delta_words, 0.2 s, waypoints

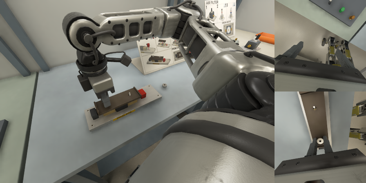R -108 275 233, 0 100 0, 55 0 -83, 21. L -398 189 -145, -1 100 0, 72 1 69, 110. Base. Head -44 45. Camera 344, 0 71 71, 100 0 0

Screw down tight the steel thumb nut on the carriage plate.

R left 1 cw 28 close 21 L right 0 B500500500 E501500
